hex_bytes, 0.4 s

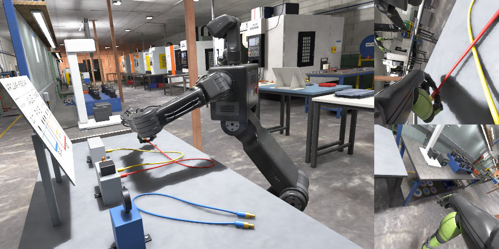R 168 166 1678, 0 100 0, -90 0 44, 96, tips 15 -12 123, 21 106 124, 4 106 125, -13 107 122, -28 104 102. L -243 398 1221, -28 86 43, -84 0 -54, 2, tips 18 -35 106, 18 -59 108, 6 -45 63, -10 -42 56, -22 -42 51. Base. Camera 420, -2 25 97, 100 7 0

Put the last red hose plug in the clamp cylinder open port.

8027FB7FE8008008000008008008008008008008008008008008008008008008007069566D75D07F9446FFF800800800800800800800800800800800800800800800800800800
